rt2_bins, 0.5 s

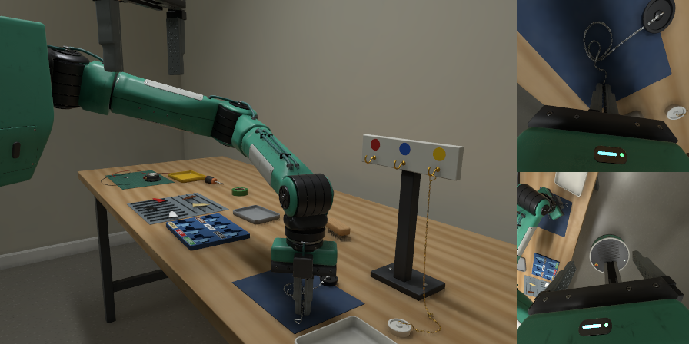R 501 7 429, 0 0 -100, 0 -100 0, 110. L 653 212 14, 0 0 -100, 97 23 0, 4. Camera 826 -408 400, -38 90 -21, 92 39 0

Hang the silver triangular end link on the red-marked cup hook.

0 128 128 128 128 128 128 0 128 127 128 129 127 128 246
